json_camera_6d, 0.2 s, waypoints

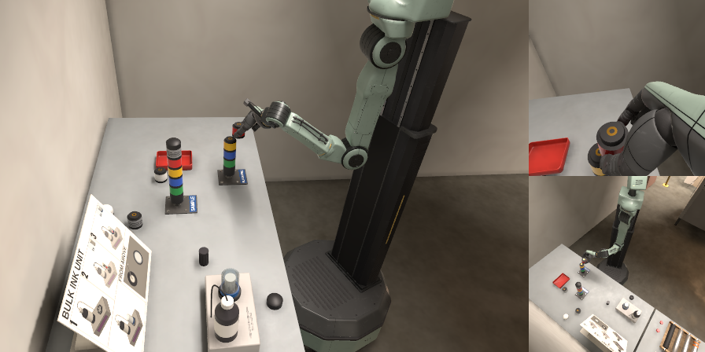R -93 -179 1617, -67 48 57, 24 -58 78, 27, tips 19 23 149, 20 85 150, 8 54 76, -13 51 68. Base. Camera 1106, 8 -79 -61
{"arm": {"position": [-0.093, -0.179, 1.617], "rotation": [-0.702, -0.656, -0.278, 0.238, -0.585, 0.776], "gripper": 0.027, "thumb": [0.019, 0.023, 0.149], "index": [0.020, 0.085, 0.150], "middle": [0.008, 0.054, 0.076], "ring": [-0.013, 0.051, 0.068]}, "base": [0.000, 0.000, 0.000]}

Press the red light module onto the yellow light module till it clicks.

{"arm": {"position": [-0.115, -0.178, 1.624], "rotation": [-0.697, -0.658, -0.285, 0.239, -0.587, 0.773], "gripper": 0.012, "thumb": [0.021, 0.050, 0.143], "index": [0.023, 0.060, 0.144], "middle": [0.008, 0.054, 0.076], "ring": [-0.013, 0.050, 0.068]}, "base": [0.000, 0.000, 0.000]}
